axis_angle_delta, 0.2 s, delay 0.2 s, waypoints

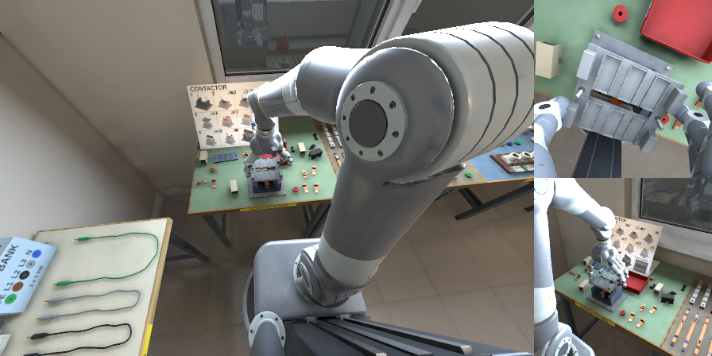R 455 129 136, 0 0 -100, 40 -92 0, 127, tips 0 -78 176, 30 95 176, 0 72 179, -30 96 176. Base. Head -3 56. Camera 11 152 702, 56 -3 -83, -6 -100 0

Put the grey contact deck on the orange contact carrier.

position: 0.0 0.0 -0.9; rotation: 0.07 -0.20 0.98 0.4; gripper: 11.3; thumb: 0.0 3.2 0.2; index: 0.0 0.0 0.0; middle: 0.0 -4.8 -0.3; ring: 0.0 0.0 0.0
